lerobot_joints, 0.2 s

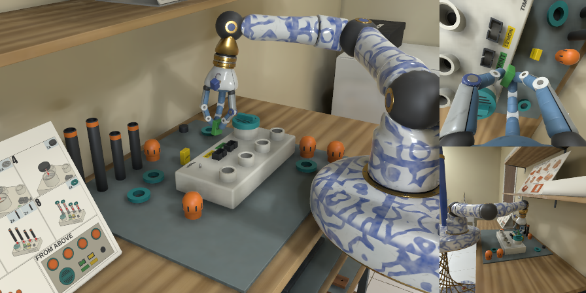R joints 59 84 95 95 -75 85 45, 557 -53 945, 6 22 -97, 99 -16 2, 9, tips 0 -23 147, 6 3 146, -7 4 146. Torso joints 559. Base. Camera -78 880 1433, 50 -74 -45, -84 -55 -2
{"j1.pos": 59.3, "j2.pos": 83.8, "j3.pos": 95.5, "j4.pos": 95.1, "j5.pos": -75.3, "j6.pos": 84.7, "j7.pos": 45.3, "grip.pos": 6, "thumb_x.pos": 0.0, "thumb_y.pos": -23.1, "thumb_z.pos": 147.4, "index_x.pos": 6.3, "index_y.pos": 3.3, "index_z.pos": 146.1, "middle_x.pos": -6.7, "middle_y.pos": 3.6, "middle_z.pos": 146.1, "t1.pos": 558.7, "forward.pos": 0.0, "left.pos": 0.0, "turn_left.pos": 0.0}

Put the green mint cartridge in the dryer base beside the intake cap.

{"j1.pos": 60.2, "j2.pos": 81.6, "j3.pos": 95.5, "j4.pos": 101.7, "j5.pos": -75.1, "j6.pos": 87.4, "j7.pos": 45.3, "grip.pos": 0, "thumb_x.pos": 0.0, "thumb_y.pos": -13.7, "thumb_z.pos": 144.1, "index_x.pos": 0.4, "index_y.pos": -3.7, "index_z.pos": 142.0, "middle_x.pos": -0.4, "middle_y.pos": -2.0, "middle_z.pos": 141.7, "t1.pos": 557.0, "forward.pos": 0.1, "left.pos": 0.0, "turn_left.pos": 0.0}
